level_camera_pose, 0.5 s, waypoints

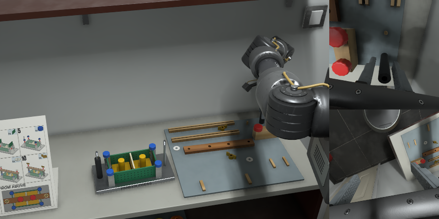R 604 615 1086, 0 100 0, -100 0 1, 110. L 378 1007 1360, 0 100 0, -1 0 100, 36. Base. Camera 1066, 0 59 81, 100 1 0
R651654521500600500400500501110 L594752590500600500499500600036 B500500500

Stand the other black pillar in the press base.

L594752590500600500499500600000
